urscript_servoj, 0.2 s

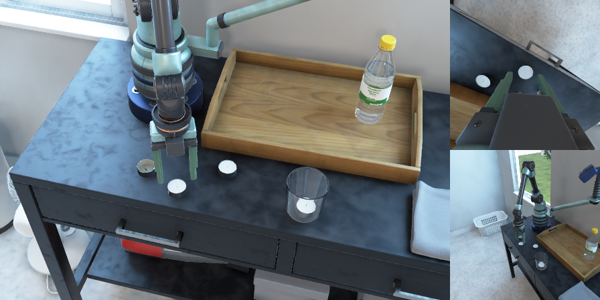R joints -23 12 140 27 0, 256 111 812, 0 0 -100, 40 -92 0, 54. Camera 946 378 1673, -66 -16 -73, -25 97 1
servoj([-0.4087, 0.2150, 2.4517, 0.4707, -0.0012])
rq_move(84)

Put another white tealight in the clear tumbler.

servoj([-0.4054, 0.2991, 2.4449, 0.3918, 0.0042])
